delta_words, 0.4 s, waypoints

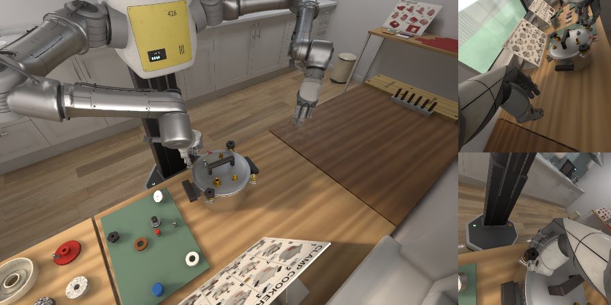R -127 545 517, -1 100 -1, 15 1 99, 26, tips 15 28 134, 26 71 135, 7 70 135, -11 43 70. L 268 471 655, 0 100 0, 30 0 96, 32, tips 15 -27 135, 26 -74 136, 7 -75 136, -11 -43 71. Base. Camera 703, 1 71 71, 100 -2 0

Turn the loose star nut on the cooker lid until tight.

R left 1 down 1 cw 42 close 16t503530490i498486496m499487495r500500496 L right 0 close 1t500500500m500500500r500500500 B500500500
